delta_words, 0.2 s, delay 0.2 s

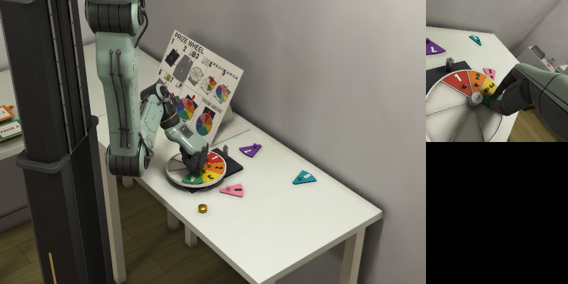R -62 1299 1755, 0 100 0, 85 0 -53, 0, tips 20 42 149, 22 67 150, 8 54 76, -13 51 68. Base. Camera 1367, 0 56 83, 100 0 0

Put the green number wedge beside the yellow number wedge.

R left 2 down 7 tipaway 0t501509497i501492497m500500500r500500500 B500500500
